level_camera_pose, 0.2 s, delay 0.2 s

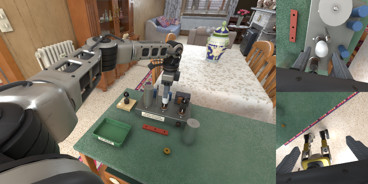R 348 43 28, 0 100 0, 70 0 -71, 110. L 140 369 523, 0 100 0, 35 0 94, 52. Base. Head 45 35. Camera 1300, 0 57 82, 100 0 0
R587511257500600500570500429110 L535592381500600500535500594052 B500500500 E500500

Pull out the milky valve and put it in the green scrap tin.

L535599381500600500536500593052
